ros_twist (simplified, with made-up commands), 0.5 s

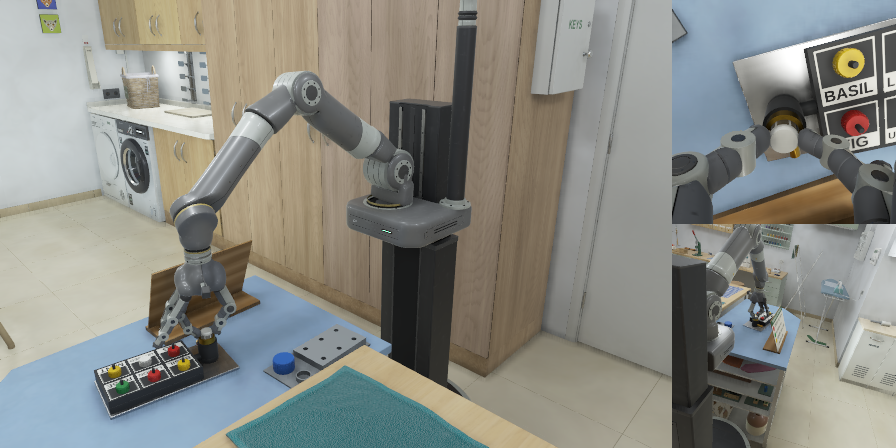R 688 -9 93, 1 0 -100, 91 -42 1, 22, tips 0 -24 175, 30 108 170, 0 22 178, -30 95 176. Base. Camera 1181 979 737, -64 -69 -34, -73 68 -1

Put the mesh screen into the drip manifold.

twist: {linear: {x: 0.000, y: 0.000, z: 0.000}, angular: {x: 0.00, y: 0.00, z: 0.00}}
gripper: {position: 0.030}
thumb: {thumb_x: 0.000, thumb_y: -0.024, thumb_z: 0.005}
index: {index_x: 0.000, index_y: 0.000, index_z: 0.000}
middle: {middle_x: 0.000, middle_y: 0.032, middle_z: 0.008}
ring: {ring_x: 0.000, ring_y: 0.000, ring_z: 0.000}
cmd_vel: {linear: {x: 0.000, y: 0.000}, angular: {z: 0.000}}
